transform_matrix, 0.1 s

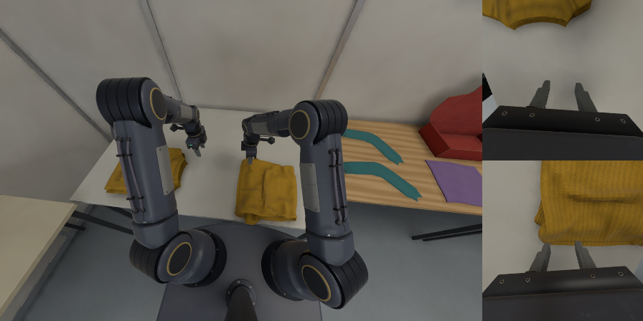R 512 9 124, -1 0 -100, -100 -9 1, 45. L 511 257 158, 0 -1 -100, 99 -11 0, 45. Base. Head 6 56. Camera 44 8 795, 55 5 -83, 10 -100 0
right matrix: 0.087 -0.996 -0.005 0.512 -0.996 -0.087 0.001 0.009 -0.001 0.005 -1.000 0.124; gripper: 0.045
left matrix: 0.112 0.994 -0.002 0.511 0.994 -0.112 -0.006 0.257 -0.006 -0.002 -1.000 0.158; gripper: 0.045
base: 0.000 0.000 0.000
head: 0.099 0.979

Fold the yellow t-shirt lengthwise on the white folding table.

right matrix: 0.030 -1.000 -0.002 0.522 -1.000 -0.030 0.000 0.019 0.000 0.002 -1.000 0.120
left matrix: 0.051 0.999 -0.004 0.512 0.999 -0.051 0.002 0.278 0.002 -0.004 -1.000 0.158
